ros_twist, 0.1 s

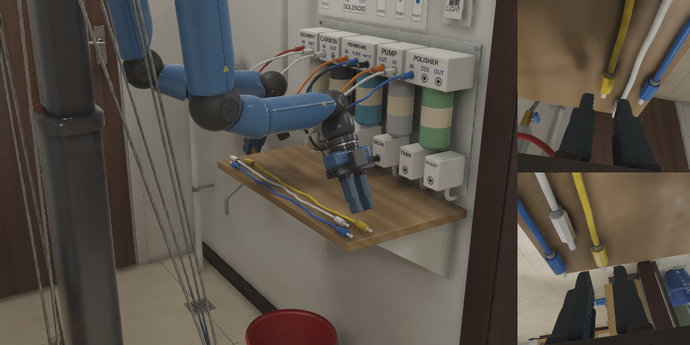R 414 -264 52, 1 -50 -87, 100 1 1, 22. L 417 217 52, 1 50 -86, -100 1 0, 22. Base. Camera -399 -1253 590, 46 82 -34, 87 -50 -2

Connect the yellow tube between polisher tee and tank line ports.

right_twist: {linear: {x: -0.004, y: 0.000, z: -0.073}, angular: {x: 0.00, y: 0.00, z: 0.00}}
right_gripper: {position: 0.022}
left_twist: {linear: {x: 0.002, y: -0.001, z: -0.073}, angular: {x: 0.00, y: 0.00, z: 0.00}}
left_gripper: {position: 0.022}
cmd_vel: {linear: {x: 0.000, y: 0.000}, angular: {z: 0.00}}
